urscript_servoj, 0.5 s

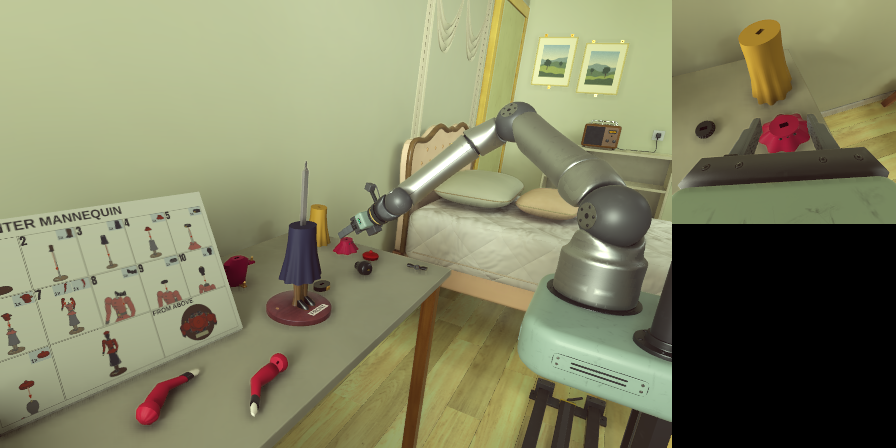R joints 51 64 44 98 -149 28 -66, 711 -221 63, 76 -18 -63, -23 -97 0, 65. Torso joints 470. Base. Camera 76 945 487, 49 -82 -29, -85 -53 7
servoj([0.8889, 1.1112, 0.7631, 1.7122, -2.6084, 0.4848, -1.1546])
rq_move(104)
set_torso([0.470])
set_base([0.000, 0.000, 0.0000])

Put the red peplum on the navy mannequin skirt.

servoj([0.8657, 1.1690, 0.7502, 1.6502, -2.6312, 0.4803, -1.1569])
